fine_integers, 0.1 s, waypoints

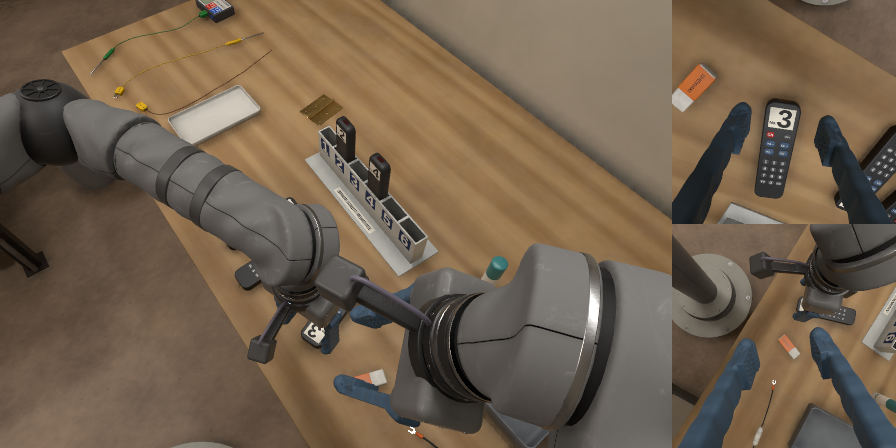R 462 -154 296, -8 44 -89, 85 50 17, 50. L 487 -31 69, 0 0 -100, -15 99 0, 62. Camera 354 -233 736, 37 38 -85, 70 -71 -2
46162,-15364,29563,-13524,-24577,-5174,4982,48718,-3112,6882,2414,-31288,-12,6225

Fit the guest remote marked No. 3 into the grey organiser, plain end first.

46134,-15346,29582,-13458,-24678,-5045,4982,48719,-3099,6785,2418,-31290,-10,6224
